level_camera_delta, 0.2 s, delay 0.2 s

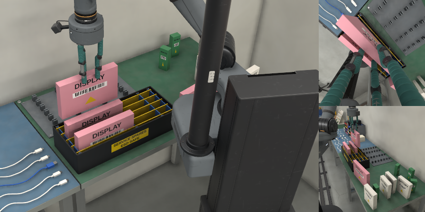R -168 919 1240, 0 100 0, -60 0 80, 38. Base. Camera 1187, 4 64 77, 100 -6 0

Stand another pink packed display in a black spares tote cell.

R501543500500500500489 B500500500
